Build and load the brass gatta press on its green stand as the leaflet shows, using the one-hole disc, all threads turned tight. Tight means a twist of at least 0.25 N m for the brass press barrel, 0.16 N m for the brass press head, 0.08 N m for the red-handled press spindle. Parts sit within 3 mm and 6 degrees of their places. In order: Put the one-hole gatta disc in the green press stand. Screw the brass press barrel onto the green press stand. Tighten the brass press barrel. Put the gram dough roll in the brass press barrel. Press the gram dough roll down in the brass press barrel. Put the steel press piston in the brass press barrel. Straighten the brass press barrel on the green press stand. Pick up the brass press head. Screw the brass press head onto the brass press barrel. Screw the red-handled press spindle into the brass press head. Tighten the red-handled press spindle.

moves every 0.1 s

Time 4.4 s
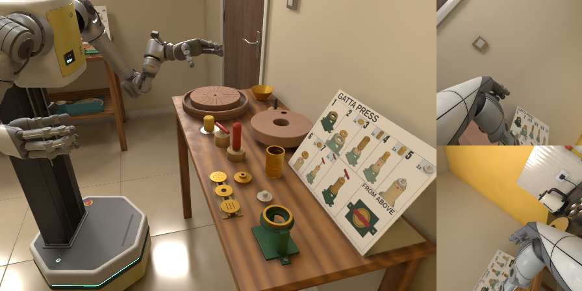C531 R417573402586495551550494414104t509490633i525612635m507613635r489613631e309627447 L487573534556514418418528449104t509510633i525388635m506387635r489387631e398631614

R499499501 L499499501
B503499506
B512495521
B522491539
B528489550
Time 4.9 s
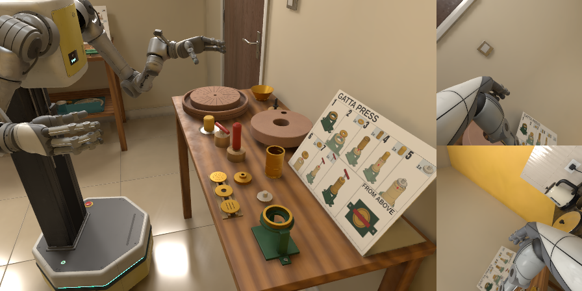C531 R432573406582495557557494418104t509490633i525612635m507613635r489613631e319627444 L492572543562514423422528443104t509510633i525388635m506387635r489387631e398631615

B527490549
B521493537
B510496518
hold
hold
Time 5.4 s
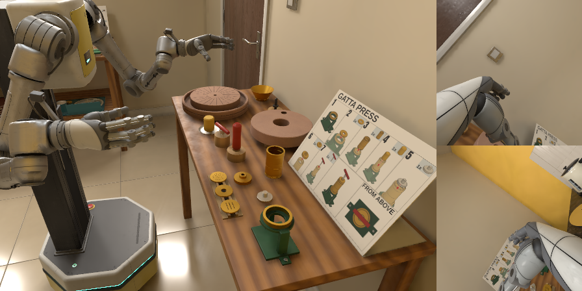C531 R451573413577495564564494423104t509490633i525612635m507613635r489613631e338627440 L499573555568514428428528437104t509510633i525388635m506387635r489387631e398631619

hold
hold
hold
hold
hold
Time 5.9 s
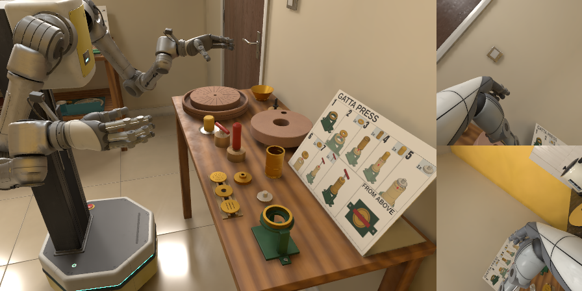C531 R451573412577495564564494423104t509490633i525612635m507613635r489613631e338627440 L500573554568514428427528437104t509510633i525388635m506387635r489387631e399631619

hold
hold
hold
hold
Rr500491501
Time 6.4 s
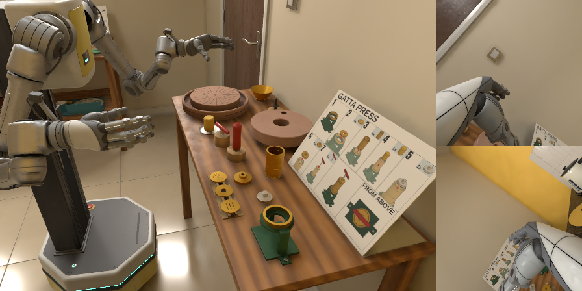C531 R451573412577495564564494423104t509490633i525612635m507613635r489613631e338627440 L499573554568515428427528437104t509510633i525388635m506387635r489387631e398631619

Rr499460495
Ri501500500r500434467
Rr500444446
Rr502472451
Rr501494474
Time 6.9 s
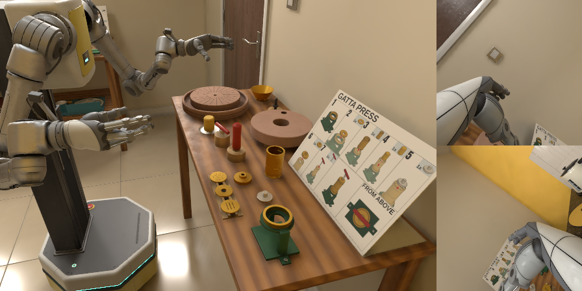C531 R451573412577495564563494423104t509490633i526612635m507613635r489543579e338627440 L499573554568514428427528437104t509510633i525388635m506387635r489387631e398631619

Rr501500490
Rr500501495
R499498501
R500494502503499498500
R502487504508498496500r500500499e504500497
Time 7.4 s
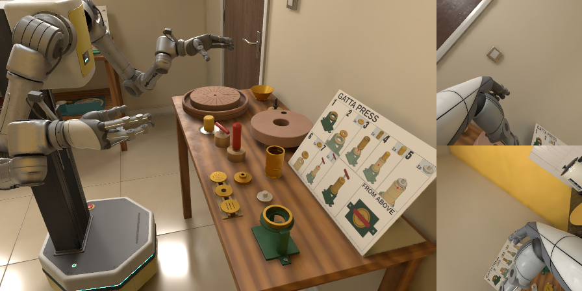C531 R451571413576492564564495423104t509490633i526612635m507613635r489544572e338627440 L499573554568514428427528437104t509510633i525388635m506387635r489387631e398631619

R504480506514496493500e506500494
R505472507520493491500e509500492
R505465506526490489500e513501490
R506460504533488487500e516500489
R507457502539485487500e518500488
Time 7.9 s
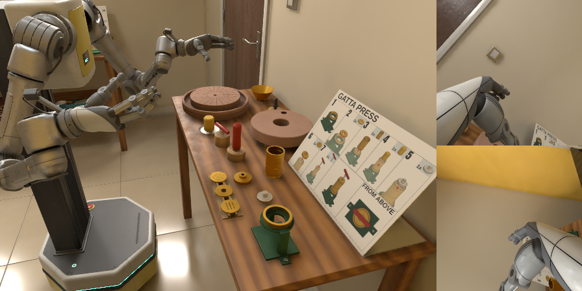C531 R454553415561450562576516437104t509490633i526612635m507613635r489544571e343627435 L499573554568515428427528437104t509510633i525388635m506387635r489387631e399631619

R508457498545481487500e521500486
R510459493551478488500e524499485
R514465488556474491500e526499485
R521472486560470494500e528496484
R530483485564466497500e529495482
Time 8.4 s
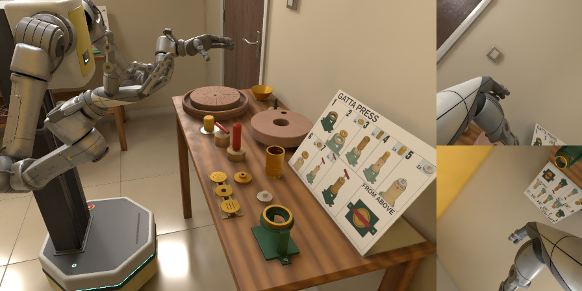C531 R462534407533406507594534506104t509490633i526612635m507613635r489544571e355626427 L499573554568515428428528437104t509510633i525388635m506387635r489387631e398631619

R541495487567463501500e530493481
R551508493569461505500
R559521505571460510500
R564534520571460516500
R565544536570461522500
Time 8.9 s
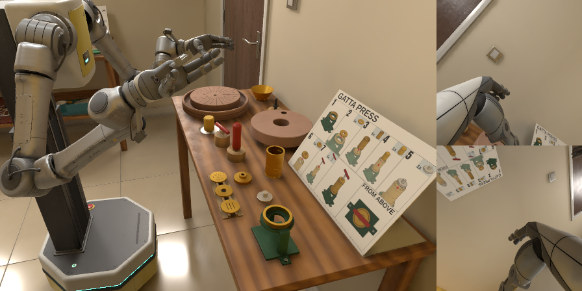C531 R493546407569455442557483581104t509490633i526612635m507613635r489544571e372622419 L499573554568515428428528437104t509510633i525388635m506387635r489387631e398631619

R560552551568463528500
R550558558564468533500
R537562555557476538500
R523564553550481542500e524478481
R509562554544485545500e523477482
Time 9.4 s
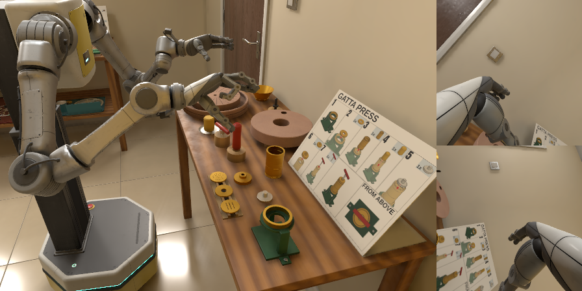C531 R514582436582555485552437558104t509490633i526612635m507613635r489544571e386613411 L499573554568515428428528437104t509510633i525388635m506387635r489387631e398631619

R495558555538488547500e522476483
R482551554532490547500e521476484
R472544549526492546500
R469536539518495542500
R480526509503499531500e519487495
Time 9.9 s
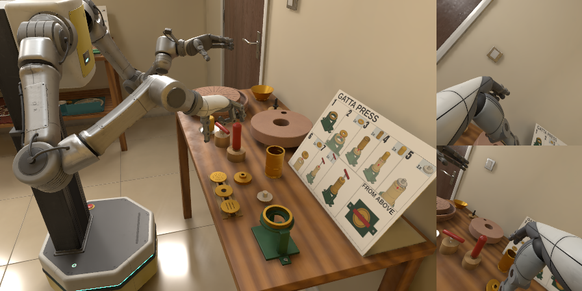C531 R501608461519594527585471543104t509490633i526612635m507613635r489544571e396603404 L499573554568514428428528437104t509510633i525388635m506387635r489387631e398631619

R495518480490502518500e518496502
R503512466484502510500e517501506
R503508468485502507500e516501506
R500505474487501506500e513501505
R499503480490501505500e511500504
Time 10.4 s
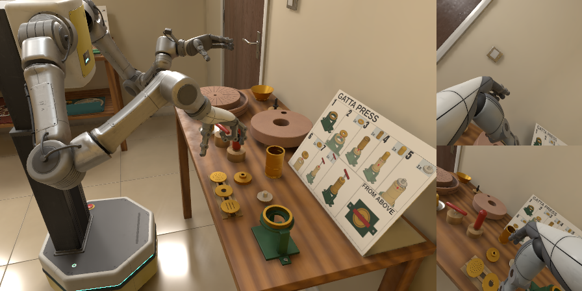C531 R501614445503600505590496544104t509490633i526612635m507613635r489544571e403602406 L499573554568515428427528437104t509510633i525388635m506387635r489387631e398631619

R499501487493501504500e508500503
R499500493e506500502
hold
R499499500499500500500
hold
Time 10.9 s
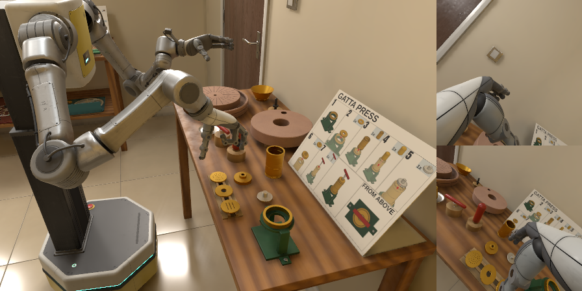C531 R501614442500600500590500543104t509490633i526612635m507613635r489544571e405602406 L499573554568514428427528437104t509510633i525388635m506387635r489387631e398631619

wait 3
R498498502
R497497502
hold
hold
R499499501
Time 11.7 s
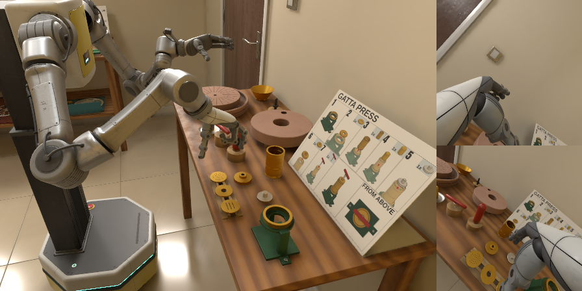C531 R501614443500600500590500543104t509490633i526612635m507613635r489544571e404602406 L499573554568514428427528437104t509510633i525388635m506387635r489387631e398631619

hold
R500510500
R502525499t500503501i500499500m500499500
R503537498t501506501i500495501m500496500
R503541497500499500500t501509500i500492500m500492500
R502538498t502510500i500490500m500490500
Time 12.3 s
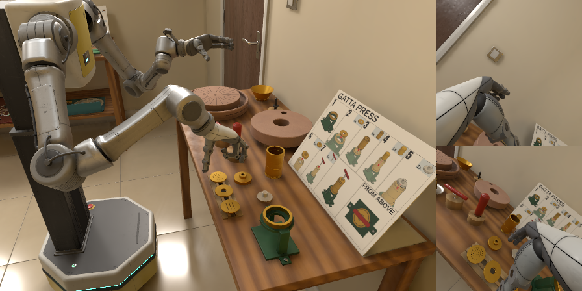C531 R502627442499600500590501544096t510496634i526607636m506609635r489544571e401607409 L499573554568515428427528437104t509510633i525388635m506387635r489387631e398631619

R502531499t502510500i500490500m500489500
R501521500500500499500t502510500i500490500m500489500
R500513500t501504500i500495500m500495500
R499506500t501504500i500496500m500495500
Rt500505500
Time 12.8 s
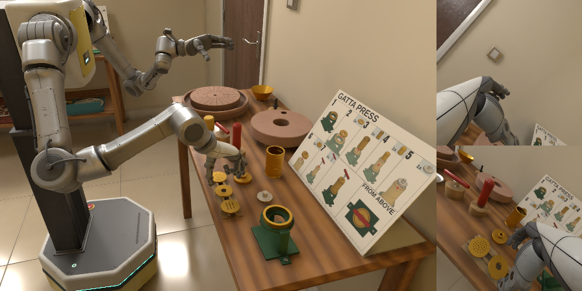C531 R503638441500600500590500544072t512507634i526595636m506596635r489544571e399611412 L499573554568514428427528437104t509510633i525388635m506387635r489387631e398631619

Rt500499500i499500500m501500500
Rt499500500i500500499m500499500
Ri500499500m500499500
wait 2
R499509501
R499519500
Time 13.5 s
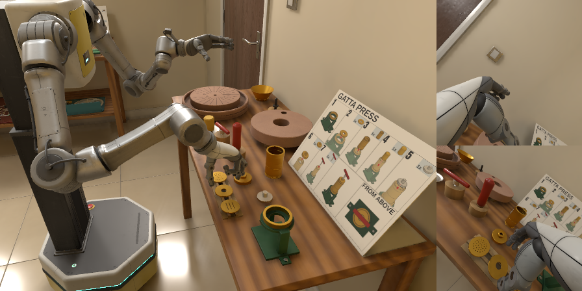C531 R503640441500600500590500544068t512509634i526593636m507593635r489544571e399611412 L499573554568514428427528437104t509510633i525388635m506387635r489387631e398631619

R499521500
R500516501t500501500i500499500m500498500e498509509
R499513501t501505500i500495500m500495500
R499511501t501508500i500492500m500492500
R499507501t502510500i500490500m500495500
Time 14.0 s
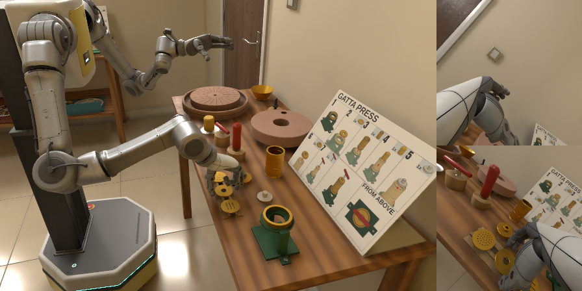C531 R503649441500600500590500544060t512513634i525588636m507589635r489544571e397615415 L499573554568514428427528437104t509510633i525388635m506387635r489387631e398631619

Rt501504500i500495500m500495500
Rt500499500i500500499m500499500
Rt501513498i499494499m500493498r500500499
Rt502529494i499486498m500486496r500500497
Rt503538490i498481497m500482495
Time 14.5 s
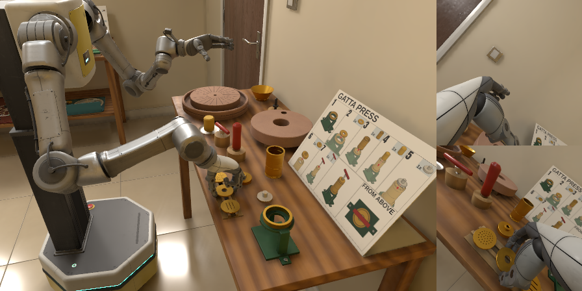C531 R503650441500600500590500544048t513519634i526583635m507584635r489544569e397615415 L499573554568514428427528437104t509510633i525388635m506387635r489387631e398631619

Rt502532492i498483497m500484496r500500497
Rt502530493i498483497m500484496r500500497
R499495500t501523495i499487498m500488497r500500497
R502481496499501500500t501518497i499490499m500491499r500500497
R506466490499503500500t500513498i499493499m500493499r500501497
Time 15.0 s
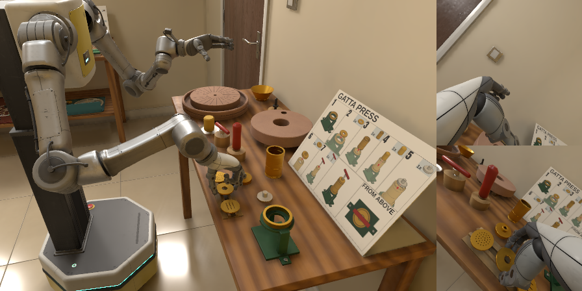C531 R504645440500600500590500543049t513518634i526582636m507583635r489544565e398614414 L499573554568514428427528437104t509510633i525388635m506387635r489387631e398631619

R515462477500506500500t500510498i499494499m500495499r500501497
R523465466500508500500t500507499i499495499m500496499r500501497
R527469460500509500500t500506499i499496499r500501498
R527471459500510499500t500510499i499495499m500495499r500501499
R527472458500511499500t501514498i499493499m500494498
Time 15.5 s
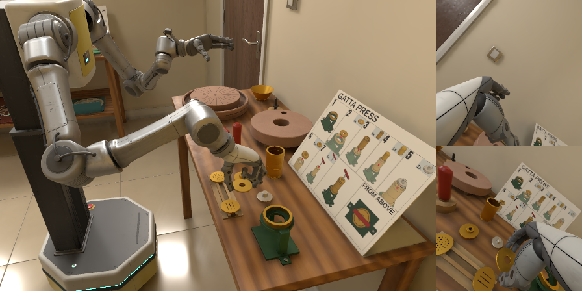C531 R517629421500600500596500529050t513517634i526582635m507583635r489546561e408604409 L499573554568515428427528437104t509510633i525388635m506387635r489387631e398631619

R528474458500511499500t501517498i499492499m500493498r500501499
R529480457499511500500t501517497
R529487456499511500500t501517498m500493499
R526493461499510499500t501516498
R521496467499508499500t501515498
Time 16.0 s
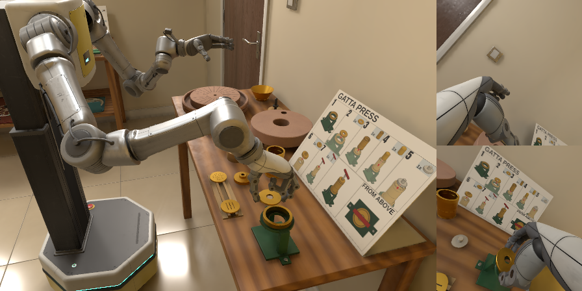C531 R532622400500600501599500511049t513518634i526582635m507583635r489547561e423593409 L499573554568515428428528437104t509510633i525388635m506387635r489387631e398631619

R514498478499505499500t501514498
R509498487499504499500t500513498i499493499m500493498
R503499495t500512498m500494498
R500498499t500512498
Rt500512499
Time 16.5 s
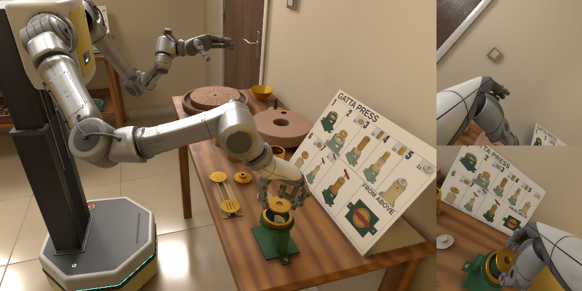C531 R536622394500600501600500506049t513517634i526582635m507583635r489547561e428590411 L499573554568514428427528437104t509510633i525388635m506387635r489387631e398631619

Rt501514498m500494499
R499499501499500500500t501515498i499493499m500493499
Rt501516498
Rt501515498
Rt501514498
R498499501t501513498m500494498
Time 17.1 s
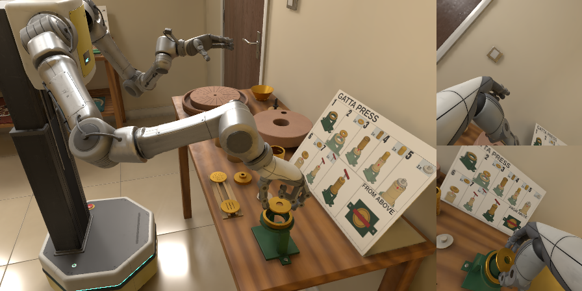C531 R536622394500600500600500506049t513517634i526582635m507583635r489547561e428590411 L499573554568514428427528437104t509510633i525388635m506387635r489387631e398631619

R498504502t501513498
R498509502t501512498i499494499
R498511502t501513498m500494499
R498510501t500510499i499495500m500496500
R499506501t500504500i500498500m500499500
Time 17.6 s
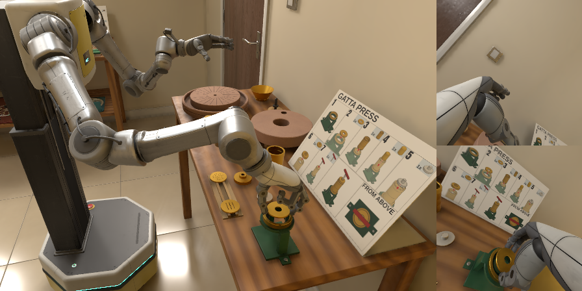C531 R536627395500600500600500506049t513517634i526582635m507583635r489547561e427592412 L499573554568515428427528437104t509510633i525388635m506387635r489387631e398631619

R499502501t500499500i500501500m500500499
Rm500501500
Rt500499500i500501500m500501500
Ri500501500m500501500
Rt500497500i500503500m500504500
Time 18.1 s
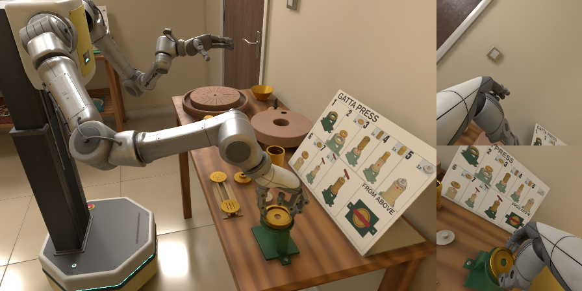C531 R536628395500600500600500506053t513515634i526584635m507584635r489547561e427592412 L499573554568514428427528437104t509510633i525388635m506387635r489387631e398631619

Rt499496500i500506500m500507500r500499503
Rr500499506
Rr500499506
Rm500501500r500499506
R499497502t500499500i499502500r500498505
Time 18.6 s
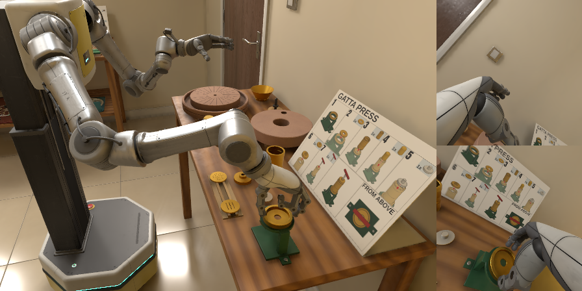C531 R536628395500600500600500506063t512511634i526589635m507591635r489545567e427592412 L499573554568514428427528437104t509510633i525388635m506387635r489387631e398631619

R500487509500497500500t499496500i499505500m500503500
R500477517500495499500r500499502
R501479526497493494500i500503500m500503500
R501488532495491489500t500499500
R501494536494490486500
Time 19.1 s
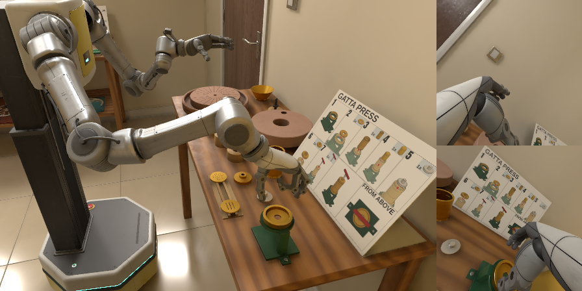C531 R537621404508600496598493516070t512508634i525594635m507594635r489543571e424594411 L499573554568514428427528437104t509510633i525388635m506387635r489387631e398631619

R501495536493490486500
R501495536493491486500e487523510
R501495536493491486500e489522511
R501495536494490487500e491519510
R502495537495489489500
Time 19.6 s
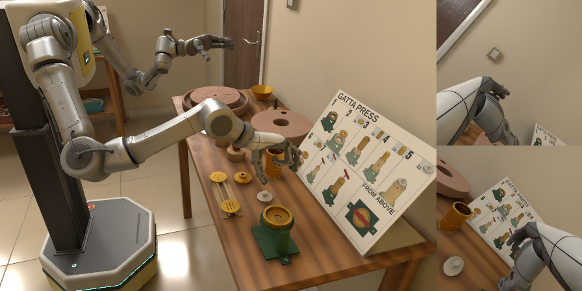C531 R539618422534593488590472534071t512508634i525594635m507594635r489543571e417605415 L499573554568514428427528437104t509510633i525388635m506387635r489387631e398631619

R504497542496488493500
R505498547498487498500
R506500544500488505500
R506501538501489511500
R506500534502490514500
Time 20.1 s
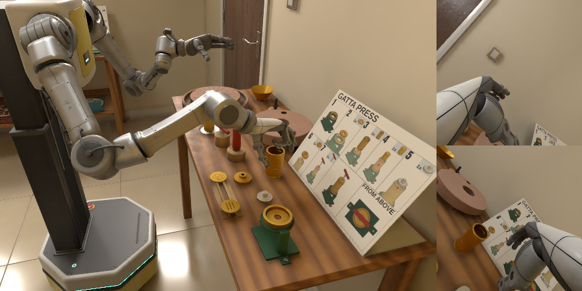C531 R542619444535594493581474553071t512507634i525594635m507594635r489543571e423604418 L499573554568514428428528437104t509510633i525388635m506387635r489387631e398632619

R506500533502490515500
R506501534502490516500
R506501534502491516500
R506500533502491515500
R505500530502492513500
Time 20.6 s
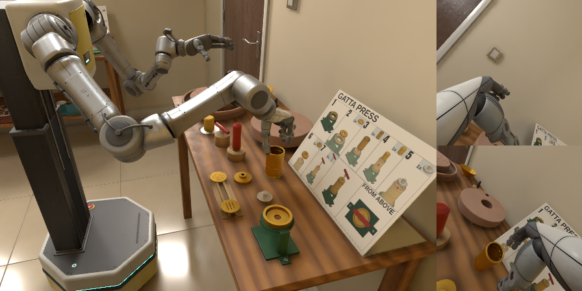C531 R544620461508600499575495566071t512507634i525594635m507594635r489543571e440594425 L499573554568515428428528437104t509510633i525388635m506387635r489387631e398632619

R503500523501494508500
R501500515501496504500
R499499507
R499498503500499500500
hold
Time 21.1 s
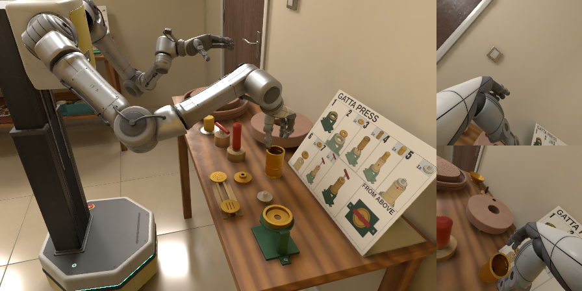C531 R545621468500600500570500571071t512507634i525594635m507594635r489543571e446592430 L499573554568514428427528437104t509510633i525388635m506387635r489387631e398632619

hold
hold
R499511500500500499500
R500523500
R500527500
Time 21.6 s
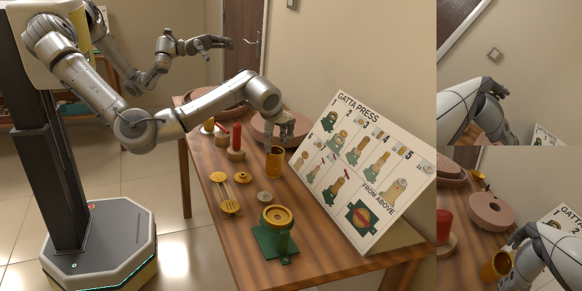C531 R545627468500600500570499571071t512507634i525594635m507594635r489543571e446594431 L499573554568515428427528437104t509510633i525388635m506387635r489387631e398632619

R500522501t500501500i500498500m500498500
R499518501t501505500i500495500m500495500
R498514501t501508500i500492500m500492500
R498508501t502510500i500490500m500490500
Rt500500499i500499500m500498500
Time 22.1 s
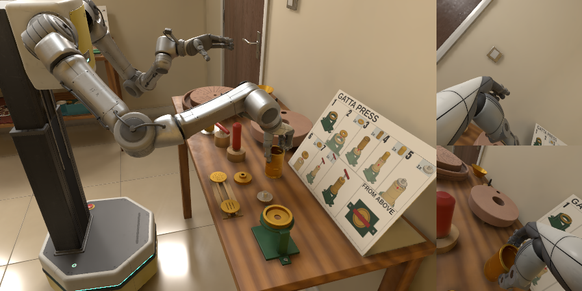C531 R545635468501600500570499571054t513515634i525585635m507585635r489543571e444597432 L499573554568514428427528437104t509510633i525388635m506387635r489387631e398632619

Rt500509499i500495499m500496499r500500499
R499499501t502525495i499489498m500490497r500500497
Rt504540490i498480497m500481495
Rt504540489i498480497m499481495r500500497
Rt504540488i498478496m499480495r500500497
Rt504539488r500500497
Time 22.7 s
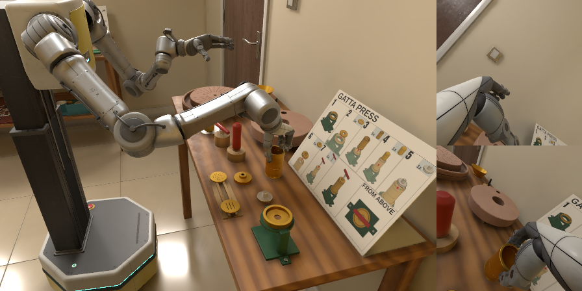C531 R545635468501600500570499571049t513518634i526583635m506583635r489543567e444597432 L499573554568514428427528437104t509510633i525388635m506387635r489387631e398632619

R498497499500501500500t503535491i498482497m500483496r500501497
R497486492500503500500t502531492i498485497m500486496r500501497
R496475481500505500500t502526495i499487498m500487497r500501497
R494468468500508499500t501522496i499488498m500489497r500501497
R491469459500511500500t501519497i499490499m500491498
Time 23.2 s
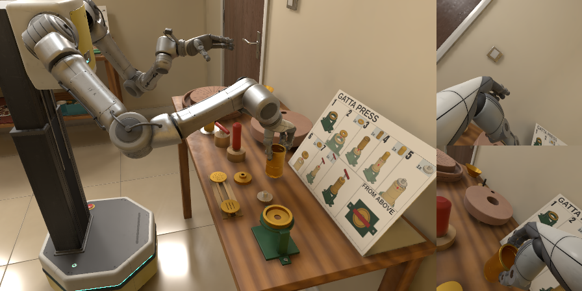C531 R544628460501600500575499566049t513518634i526583636m506583635r489545562e442595427 L500573554568515428427528437104t509510633i525388635m506387635r489387631e398632619

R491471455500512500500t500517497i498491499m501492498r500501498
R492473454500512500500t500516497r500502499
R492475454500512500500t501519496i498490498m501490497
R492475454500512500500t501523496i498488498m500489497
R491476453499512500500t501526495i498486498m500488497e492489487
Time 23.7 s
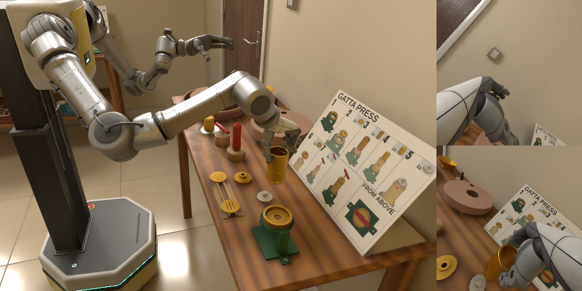C531 R541616436501600501588499548050t513517634i526583636m507583635r489547560e436589416 L499573554568515428427528437104t509510633i525388635m506387635r489387631e398632619

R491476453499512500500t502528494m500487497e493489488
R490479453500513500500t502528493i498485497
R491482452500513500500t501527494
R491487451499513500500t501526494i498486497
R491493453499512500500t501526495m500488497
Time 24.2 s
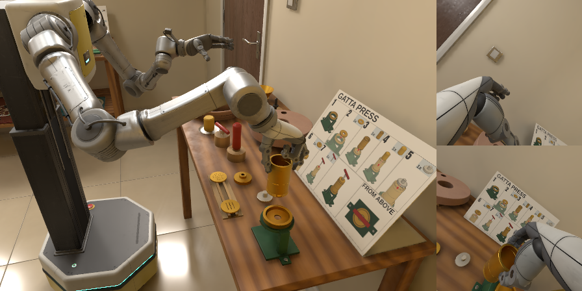C531 R538607410501600501596499527049t513518634i526583635m507583635r489547560e430583409 L499573554568515428427528437104t509510633i525388635m506387635r489387631e398631619

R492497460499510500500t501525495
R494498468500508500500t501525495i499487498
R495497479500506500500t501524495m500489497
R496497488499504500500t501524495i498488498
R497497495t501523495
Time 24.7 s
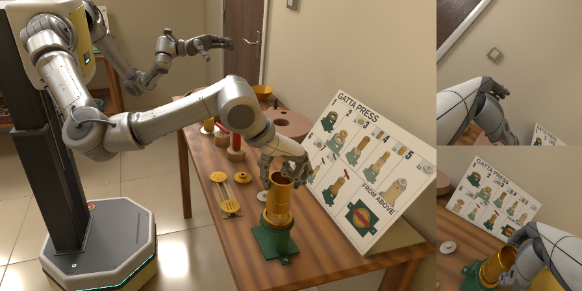C531 R536607395501600501599499514049t513518634i526583635m507583635r489547560e428581406 L499573554568515428427528437104t509510633i525388635m506387635r489387631e398631619

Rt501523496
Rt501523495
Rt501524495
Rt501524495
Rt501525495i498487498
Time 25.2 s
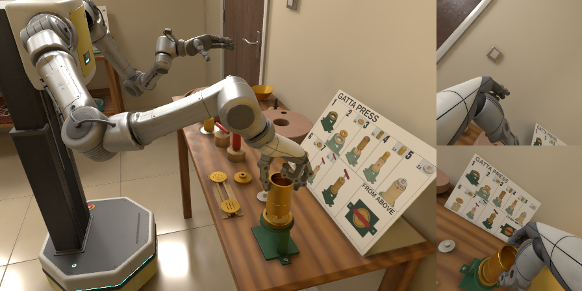C531 R535608394501600500599499514050t513518634i526583635m507583635r489547560e428581406 L499573554568515428427528437104t509510633i525388635m506387635r489387631e398631619

Rt501525495m500488497
Rt501525495
Rt501525495
Rt501525495
Rt501525495
Rt501525495
Rt501525495
Rt501525495
Rt501525495
Rt501525495
R498499501501500499500t501525495
R499505501501500498500t501525495
R499509501501500498500t501525495
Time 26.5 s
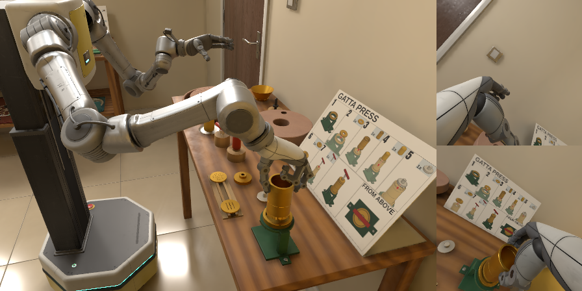C531 R536610394502600501599498514050t513518634i526583635m507583635r489547560e427582406 L499573554568515428427528437104t509510633i525388635m506387635r489387631e398631619

R499508501t501525495
R499504501500512500500t501525495
R498500502500532500500t501525495
R498500502500548500500t501525495m500489497
R498500501500553500500t501525495
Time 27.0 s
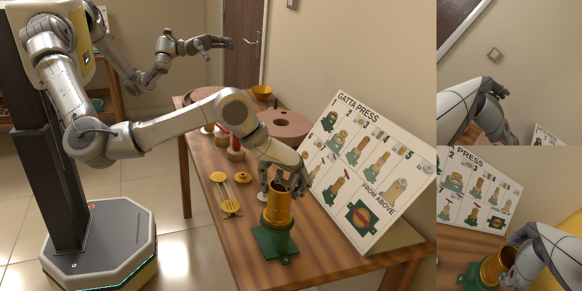C531 R536612394503600501597498476049t513517634i526583635m507583635r489547560e426588408 L499573554568514428428528437104t509510633i525388635m506387635r489387631e398631619

R498499502500554500500t501525495
R498499502499554501500t501525495
R498499502499543501500t501525495
R498499502499523501500t501525495
Rt501525495
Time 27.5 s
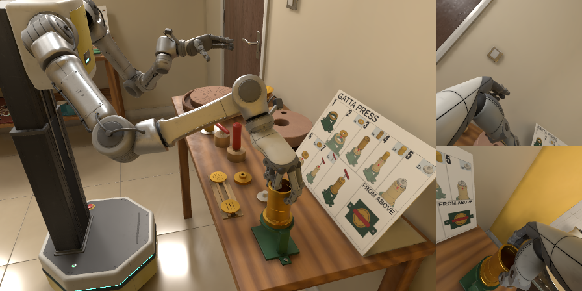C531 R535612394503600499553497415050t513517634i526583635m507583635r489547560e436593420 L500573554568515428427528437104t509510633i525388635m506387635r489387631e398631619

Rt501525495
Rt501525495
Rt501525495
Rt501525495
Rt501525495
Rt501525495
R498500501t500513498i499494499m500494499
R498499501t500501500i500499500m500499500
Rt500499500i500501500m500501500
hold
R498496502497500498500t500499500i500501500m500501500
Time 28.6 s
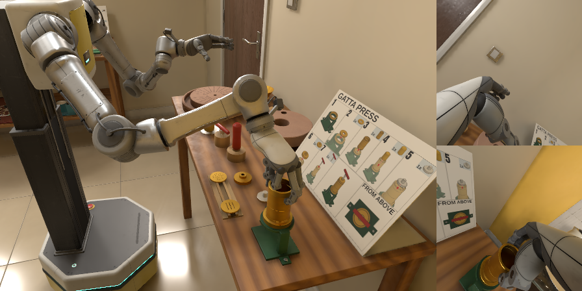C531 R535612394502600498553497415053t513516634i526585636m507585635r489547560e437593420 L499573554568515428427528437104t509510633i525388635m506387635r489387631e398631619

R497490506492500496500t500499500
R492490506488501493500t499495500i499504500m500505500
R484497504485501492500t499493500i499507500m500507500r500498505
R473502505488500493500t499491500i499510499m500510499
R463502510t499491500i499511499m500512499r500499506
